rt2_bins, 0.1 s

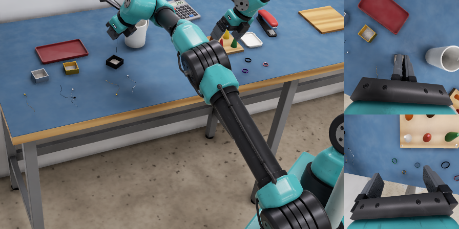R 570 -395 136, 34 14 -93, -32 -91 -26, 94. L 868 -145 131, 55 -3 -84, -5 -100 1, 4. Camera -116 1078 1162, 38 -65 -66, -81 -57 9

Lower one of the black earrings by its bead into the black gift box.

0 128 128 128 128 128 128 0 128 129 119 128 128 128 254
